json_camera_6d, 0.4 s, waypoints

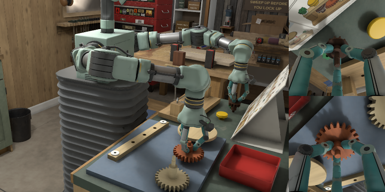R 151 170 971, -4 93 35, -100 -6 7, 19, tips 0 -16 145, 16 9 146, -15 9 146. L 440 13 1401, -4 93 35, -58 27 -77, 19, tips 0 18 146, 15 -8 145, -16 -8 145. Base. Camera 565, 4 -93 -35
{"right": {"position": [0.151, 0.170, 0.971], "rotation": [-0.089, 0.349, -0.933, -0.995, -0.065, 0.070], "gripper": 0.019, "thumb": [0.000, -0.016, 0.145], "index": [0.016, 0.009, 0.146], "middle": [-0.015, 0.009, 0.146]}, "left": {"position": [0.440, 0.013, 1.401], "rotation": [0.816, 0.233, -0.529, -0.577, 0.268, -0.772], "gripper": 0.019, "thumb": [0.000, 0.018, 0.146], "index": [0.015, -0.008, 0.145], "middle": [-0.016, -0.008, 0.145]}, "base": [0.000, 0.000, 0.000]}

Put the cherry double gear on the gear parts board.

{"right": {"position": [0.151, 0.172, 0.972], "rotation": [-0.071, 0.351, -0.934, -0.997, -0.058, 0.054], "gripper": 0.008, "thumb": [0.000, -0.017, 0.145], "index": [0.016, 0.009, 0.147], "middle": [-0.015, 0.009, 0.147]}, "left": {"position": [0.440, 0.013, 1.401], "rotation": [0.816, 0.233, -0.529, -0.577, 0.267, -0.772], "gripper": 0.004, "thumb": [-0.001, -0.004, 0.134], "index": [-0.005, 0.004, 0.133], "middle": [0.008, 0.009, 0.128]}, "base": [0.000, 0.000, 0.000]}
